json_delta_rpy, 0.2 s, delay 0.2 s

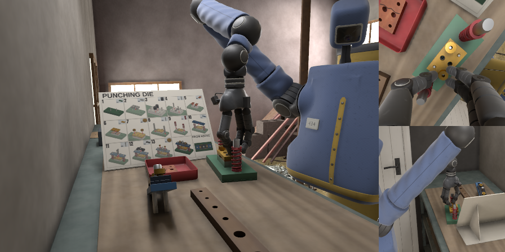R 556 0 93, 0 0 -100, -96 -29 0, 17, tips 0 -21 177, 15 19 178, -15 19 178. Camera 1019 638 281, -43 -89 -15, -90 44 -3

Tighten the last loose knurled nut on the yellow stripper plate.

{"arm": {"position": {"x": 0.1, "y": -0.1, "z": -0.3}, "rotation": {"roll": 0.0, "pitch": 0.1, "yaw": -16.3}, "grip": 0.00, "thumb": {"thumb_x": 0.0, "thumb_y": 18.1, "thumb_z": -9.0}, "index": {"index_x": 0.0, "index_y": -13.4, "index_z": -6.8}, "middle": {"middle_x": 0.0, "middle_y": -13.6, "middle_z": -5.9}}}
